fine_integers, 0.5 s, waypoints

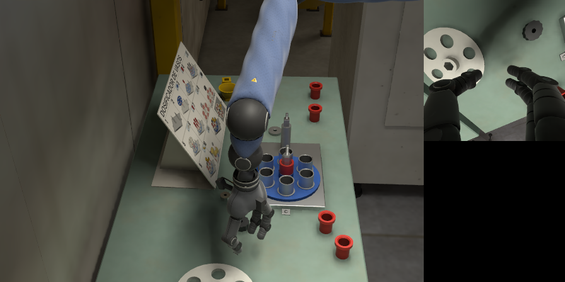R 694 209 918, -2 0 -100, -53 -85 1, 51, tips 0 -37 177, 15 36 178, -15 36 178. Base. Camera 567 1258 2009, 15 -79 -60, -99 -17 -3
69389,20937,91807,30106,-8665,-224,5074,0,-3743,17684,1517,3576,17798,-1517,3586,17803,0,0,0

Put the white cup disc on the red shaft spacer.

74877,30848,89900,30191,-8690,-79,5088,0,-3759,17683,1517,3557,17791,-1517,3599,17798,-1,7,3
